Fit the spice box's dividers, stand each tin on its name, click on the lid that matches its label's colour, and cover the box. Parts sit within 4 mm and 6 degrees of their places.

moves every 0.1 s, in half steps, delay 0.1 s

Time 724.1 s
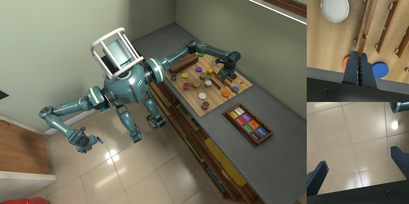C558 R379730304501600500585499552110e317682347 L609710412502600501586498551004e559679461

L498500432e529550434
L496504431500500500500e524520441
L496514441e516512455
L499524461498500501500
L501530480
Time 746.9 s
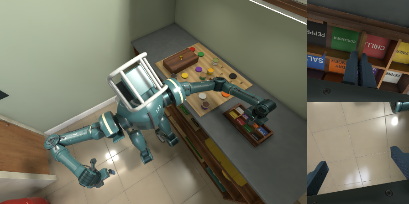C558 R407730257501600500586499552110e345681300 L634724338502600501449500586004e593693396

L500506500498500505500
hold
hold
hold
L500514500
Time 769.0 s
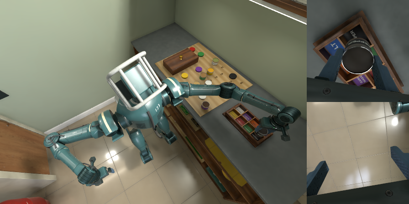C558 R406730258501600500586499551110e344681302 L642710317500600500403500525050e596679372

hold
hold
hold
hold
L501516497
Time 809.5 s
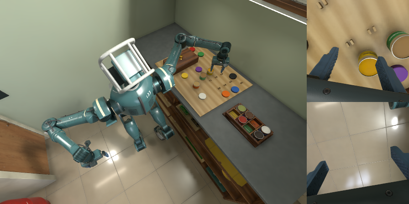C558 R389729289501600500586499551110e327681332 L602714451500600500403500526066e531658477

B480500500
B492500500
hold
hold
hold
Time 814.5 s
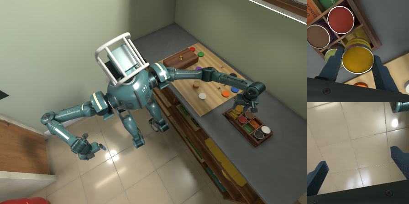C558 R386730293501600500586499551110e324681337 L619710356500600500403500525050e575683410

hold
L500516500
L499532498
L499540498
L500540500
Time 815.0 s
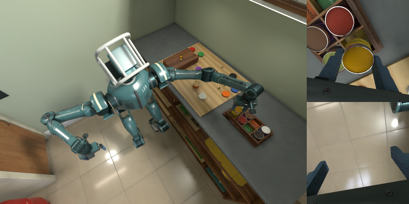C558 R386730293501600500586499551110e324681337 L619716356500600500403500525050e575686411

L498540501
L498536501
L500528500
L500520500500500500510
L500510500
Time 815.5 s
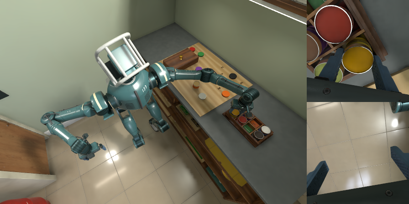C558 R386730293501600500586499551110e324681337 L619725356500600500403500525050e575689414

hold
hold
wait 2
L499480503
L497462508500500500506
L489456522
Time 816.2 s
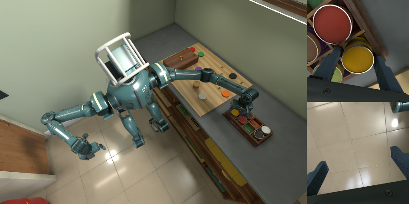C558 R386730293501600500586499551110e324681337 L619722356500600500403500525060e575688414

L482462540
L469474573
L457488602
L450496615
L449500618
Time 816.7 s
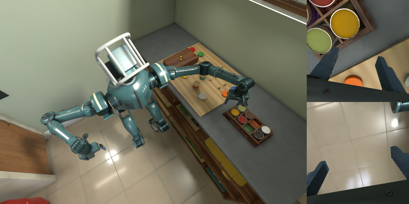C558 R386730294501600500586499551110e324681337 L610715378501600500403501525066e571683439

L447500619e435430632
L447498621
L447500621
L447500619
L447498619e396460579
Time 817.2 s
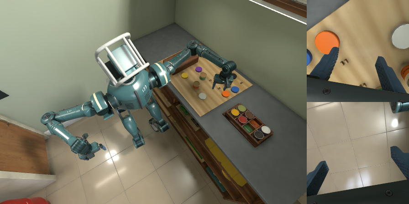C558 R386730294501600500586499551110e324681337 L597715408501600500403501525066e549664470

L449498618e394478569
L453500614
L458500603
L466500576
L477500550
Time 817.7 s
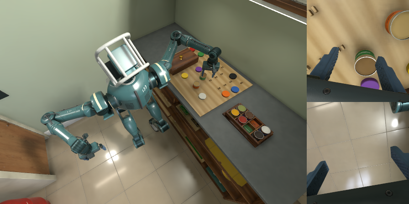C558 R386730294501600500586499551110e324681337 L585714438501600500403501525066e523660484

L491500525
hold
L500500500
hold
L500502500
L502516504
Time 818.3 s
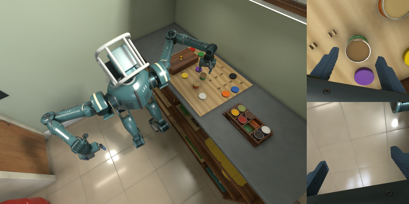C558 R386730293501600500586499551110e324681337 L583714443500600500403500525066e520660485

L502532506
L502540504
L500538500
L500528500
L500518500500500500470
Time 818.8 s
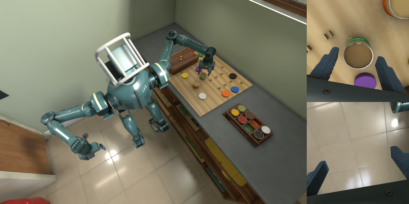C558 R386730293501600500586499551110e324681337 L583723444500600500403500525066e520661485

hold
L500502500
hold
hold
hold
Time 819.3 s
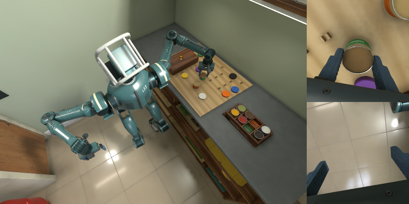C558 R386730293501600500586499551110e324681337 L583725444500600500403500525050e520661485

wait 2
L500478500e500502500
L500454500e496500502
L501438497
L504436490
L514448471
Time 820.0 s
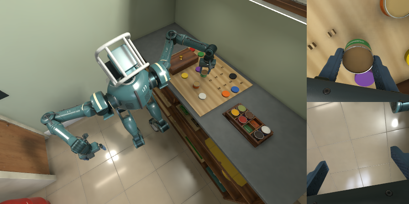C558 R386730293501600500586499551110e324681337 L583712443500600500403500525050e521660485

L522464448
L535480417
L547494392e600508453
L553502379e610522440
L554502379e608536430
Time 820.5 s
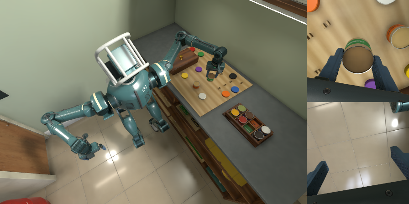C558 R386730293501600500586499551110e324681337 L594708419500600500403500525050e543660474

L553502379
L553502379
L554502379499500498500
L554502379
L553504381499498498500e560568361
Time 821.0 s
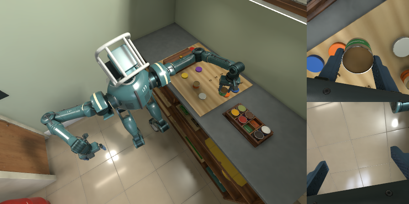C558 R386730294501600500586499551110e324681337 L608708385499600500403499525050e570681443

L551504382e540526365
L550498385e525502371
L547500392e516480379
L540498417
L528496446
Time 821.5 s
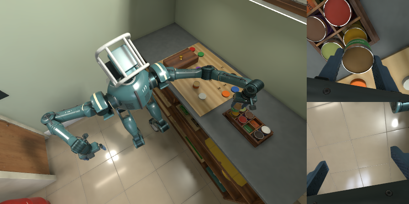C558 R386730293501600500586499551110e324681337 L620709356499600501403499524050e576682409

L515498474
hold
L503498501
hold
B501500500
B509500500
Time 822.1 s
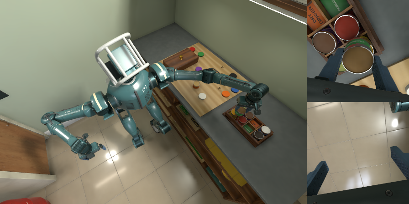C558 R386730293501600500586499551110e324681337 L622709352500600500403500524050e575681405

B523501499
B538501498
B546501498
B546501498
B537501499
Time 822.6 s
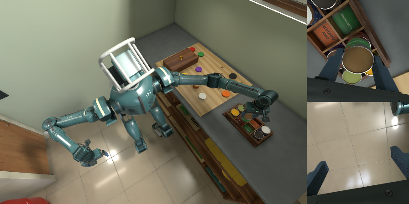C558 R395730279501600500586499551110e334681321 L630709336500600500403500525050e586681388

B522501499
hold
hold
hold
hold
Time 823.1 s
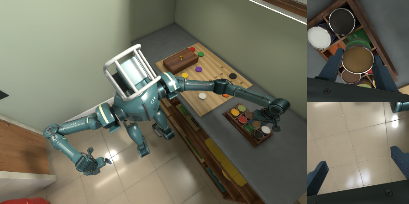C558 R399730273501600500586499551110e337681316 L635709330500600500403500525050e589681383

hold
hold
L500518500
L500536500
L500542500
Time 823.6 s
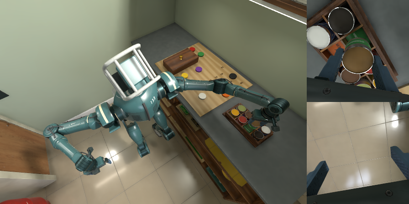C558 R399730273501600500586499551110e337681316 L635713330500600500403500525050e589683384

L500542500
L500542500
L500540500
L500530500
L500518500500500500510
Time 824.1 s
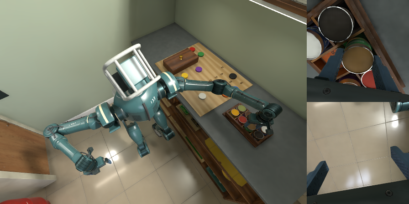C558 R399730273501600500586499551110e337681316 L635723330500600500403500525050e589688386

L500508500
hold
hold
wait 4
L499502503
hold
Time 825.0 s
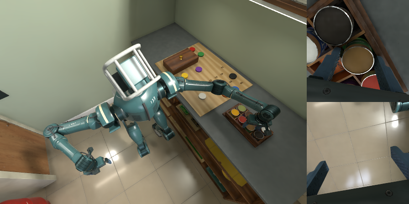C558 R399730273501600500586499551110e337681316 L635725330500600500403500525060e589688386

hold
hold
L499478503
L494458507500500500506
L482454520
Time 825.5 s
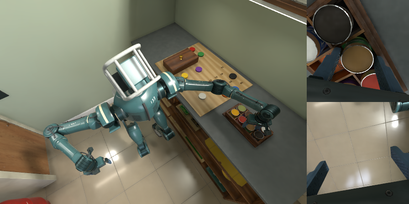C558 R399730273501600500586499551110e337681316 L634722330500600500403500525060e589687387

L466462538
L442476565
L423490587e485486629
L412496603
L408498604
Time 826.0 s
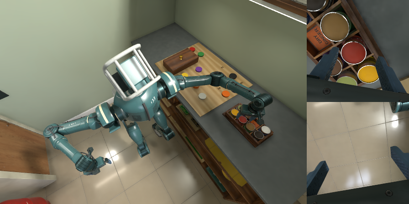C558 R399730273501600500586499551110e337682316 L620715347501600500403501525066e586683414

L408500602
L408500602
L411500599
L418500591
L437500569
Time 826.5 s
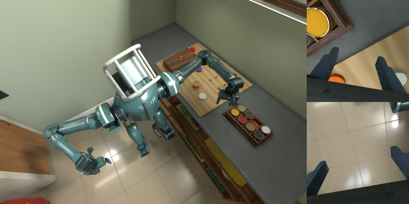C558 R399730273501600500586499551110e337682316 L594714377502600500403501525066e565666446

L458500545
L479502523
hold
hold
hold
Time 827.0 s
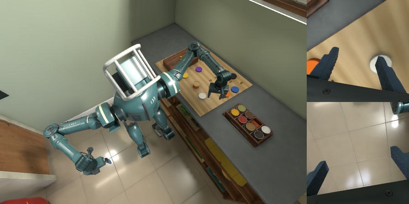C558 R399730273501600500586499551110e337682316 L589714383501600500403501525066e558663452

B496500500
B485500500
B471500500
B458500500
B448499500
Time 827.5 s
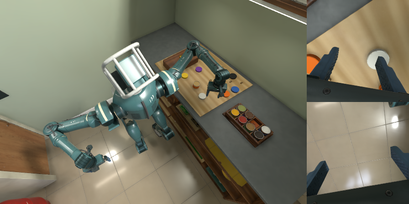C558 R394730280501600500586499551110e331682326 L584714390500600500403500525066e552663461

B443499500
B443499500
B448500500
B456500501
B468500501
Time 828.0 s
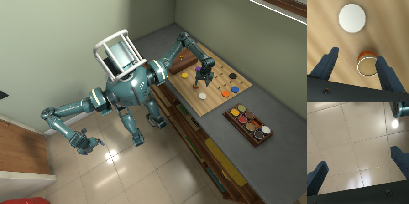C558 R379730306501600500586499551110e316682351 L569714416501600500403501525066e537663487

B482500500
hold
hold
hold
hold
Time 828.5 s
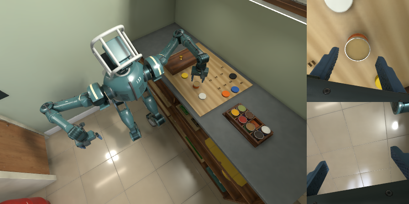C558 R376730311501600500586499551110e314682355 L566714422500600500403500525066e535663491

hold
hold
L501516502
L501532502
L501540502
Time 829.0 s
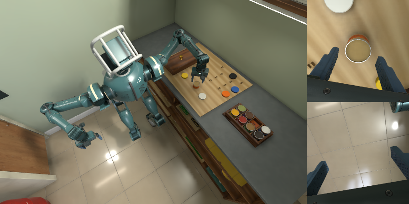C558 R376730311501600500586499551110e314682355 L566718422500600500403500525066e534663491

L500540500
L500530500
L500518500500500500470
hold
hold
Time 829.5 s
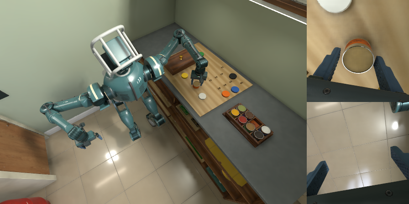C558 R376730311501600500586499551110e314682355 L566725422500600500403500525051e535663491

L500500500
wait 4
L502500499
hold
hold
hold
L501480497
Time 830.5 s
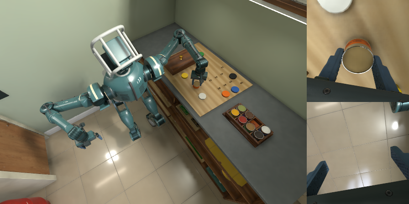C558 R376730311501600500586499551110e314682355 L566725422500600500403500525050e535663491

L507460495
L521452489
L540454482
L573466466
L601478451
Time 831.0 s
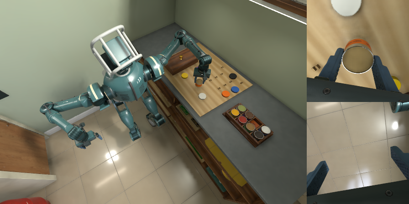C558 R376730312501600500586499551110e314682355 L573714419500600500403500525050e542666485

L617484442
L621486442
L616486446498500496500
L607488450e553556390
L581492461e535532406
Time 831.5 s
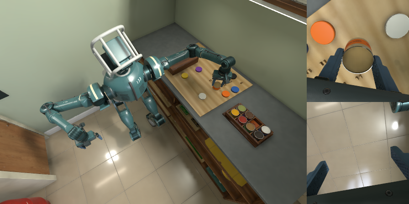C558 R376730311501600500586499551110e314682355 L604710404499600499403499525050e562682457

L553494472e519512436
L527496487
L509496496501500497500
L503498501
hold
